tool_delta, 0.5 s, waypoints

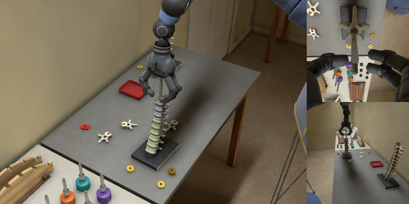R 18 889 1140, -7 97 -22, 82 -7 -57, 35, tips 0 -29 158, 15 28 160, -15 28 160. Base. Camera 1183, 0 62 78, 100 0 0

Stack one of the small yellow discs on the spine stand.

R418517566503520474499t500500500i500500500m500500500 B500500499
